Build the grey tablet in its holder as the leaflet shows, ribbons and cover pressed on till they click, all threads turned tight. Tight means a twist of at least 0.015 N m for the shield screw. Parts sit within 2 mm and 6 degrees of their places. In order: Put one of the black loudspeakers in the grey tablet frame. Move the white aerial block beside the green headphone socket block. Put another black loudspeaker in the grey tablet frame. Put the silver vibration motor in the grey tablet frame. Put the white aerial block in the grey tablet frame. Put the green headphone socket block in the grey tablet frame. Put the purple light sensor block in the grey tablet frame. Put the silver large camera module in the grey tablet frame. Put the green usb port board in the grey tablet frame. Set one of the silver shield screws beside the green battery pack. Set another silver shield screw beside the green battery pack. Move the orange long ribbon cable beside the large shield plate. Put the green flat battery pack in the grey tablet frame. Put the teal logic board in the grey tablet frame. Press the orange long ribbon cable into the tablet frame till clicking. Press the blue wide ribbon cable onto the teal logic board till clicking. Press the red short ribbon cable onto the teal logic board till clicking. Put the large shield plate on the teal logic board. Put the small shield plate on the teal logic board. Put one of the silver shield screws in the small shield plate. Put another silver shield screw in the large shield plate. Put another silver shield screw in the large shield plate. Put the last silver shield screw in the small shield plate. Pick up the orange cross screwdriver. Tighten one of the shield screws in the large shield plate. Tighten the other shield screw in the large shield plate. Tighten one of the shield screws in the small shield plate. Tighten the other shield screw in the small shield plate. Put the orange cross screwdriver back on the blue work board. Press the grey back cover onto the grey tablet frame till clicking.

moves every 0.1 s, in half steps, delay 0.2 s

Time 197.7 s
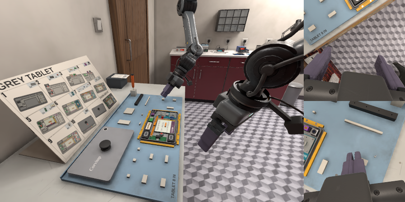C528 R510590428440579486472495596004e548480494 L537571323484596523582500557093e614470279

R437500423497544530500e509576359
R441506427497538532500e515564350
R448512436497532530500e517548350
R462512451496524524500
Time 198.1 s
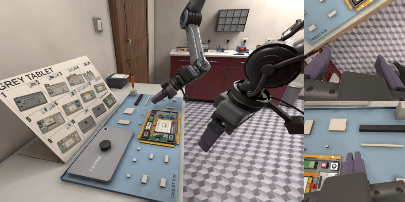C528 R496591412423564507506495600004e549497468 L537571323484596523582500557093e614470279

R475510468495516516500
R489508487
hold
R498500502
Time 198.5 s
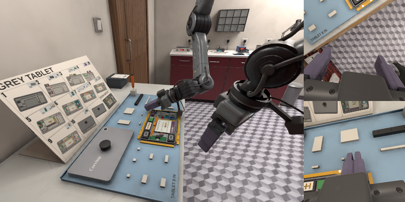C528 R488593402416551519522500598004e552504441 L537571323484596523582500557093e614470279

hold
hold
hold
R500508500499500494500
R500514500497500486500
